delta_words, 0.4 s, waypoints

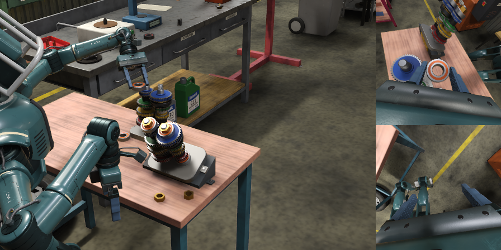R -214 761 1033, -1 100 0, 32 0 -95, 110. L -205 730 1740, 28 69 -66, -92 -1 -40, 54. Base. Camera 985, -1 46 89, 100 2 0

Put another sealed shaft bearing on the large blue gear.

R right 0 L right 65 up 16 away 30 ccw 9 close 10 B500500500
